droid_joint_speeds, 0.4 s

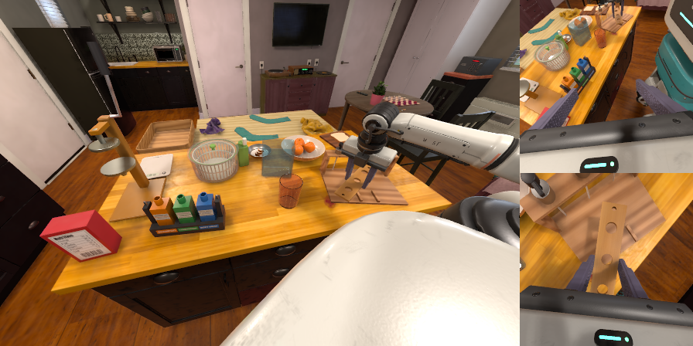R joints 99 115 -99 115 -110 91 89, 238 -622 113, 0 -28 -96, -100 -1 0, 51. L joints 66 61 -33 118 -57 85 -30, 368 136 340, 2 -75 -66, -100 0 -3, 128. Torso joints 386. Base. Head -42 40. Camera 133 -57 532, 57 -52 -64, -67 -74 0

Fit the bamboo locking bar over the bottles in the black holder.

[0.10, -0.10, 0.11, 0.25, 0.10, 0.10, -0.40, 0.65, -0.01, 0.00, 0.00, 0.00, 0.00, 0.00, 0.00, 0.00, 0.002, 0.000, 0.000, 0.000, 0.00, 0.00]
